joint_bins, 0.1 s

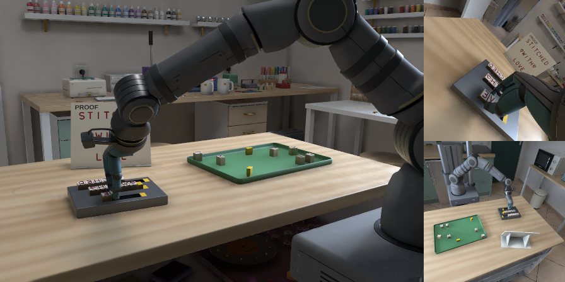R joints -49 38 6 83 -48 48 91, 447 386 34, 0 4 -100, 99 -12 -1, 7, tips 13 26 104, 13 54 105, 6 38 53. Torso joints 447. Base. Camera -278 638 307, 82 -53 -22, -54 -84 1

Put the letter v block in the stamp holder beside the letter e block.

128 128 128 128 128 128 128 20 128 126 129 128 131 129 128 128 128 128 128 128 128
